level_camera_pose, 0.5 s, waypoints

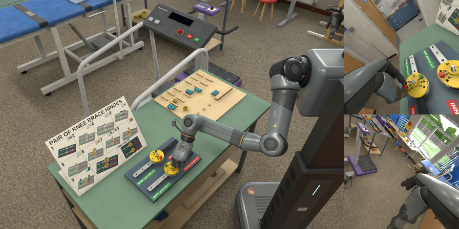R 821 667 1303, 1 100 0, 34 0 94, 96, tips 17 -13 122, 29 106 123, 6 107 125, -18 107 121. L 29 1053 747, -1 100 -1, 44 2 90, 0, tips 16 -34 123, 24 -55 125, 6 -45 63, -14 -43 56. Base. Camera 1142, 0 70 72, 100 0 0
R705667576501600500534500594096t500500500i500500500m500500500r500500500 L507763437499600499544502590000t500500500i500500500m500500500r500500500 B500500500

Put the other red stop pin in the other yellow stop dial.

L507767437t505490497i499511496
